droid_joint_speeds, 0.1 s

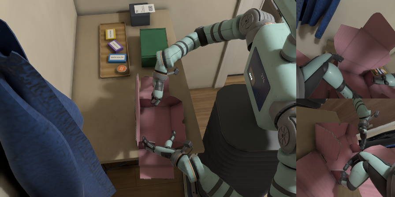R joints 32 41 -35 113 81 -75 -25, 440 -102 908, 37 0 -93, 0 100 0, 1, tips 14 28 90, 16 44 92, 6 38 53. L joints 7 39 -28 119 53 -29 88, 417 84 945, 10 -97 -23, -97 -14 19, 81, tips 13 20 98, 18 -99 99, 7 -100 99. Torso joints 297. Base. Camera 457 596 1881, 0 -59 -80, -100 1 -1

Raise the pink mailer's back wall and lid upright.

[0.53, 0.36, -0.07, -0.03, 1.27, -0.54, 0.70, 0.81, -0.010, -0.048, 0.009, -0.012, 0.056, 0.000, 0.000, 0.000, 0.030, 0.01, 0.00, 0.00, -0.01, 0.00, 0.00, 0.00, 0.00, 0.000, 0.000, 0.000, 0.000, 0.000, 0.000, -0.014, 0.006, 0.000, 0.000, 0.000, 0.000, 0.00]
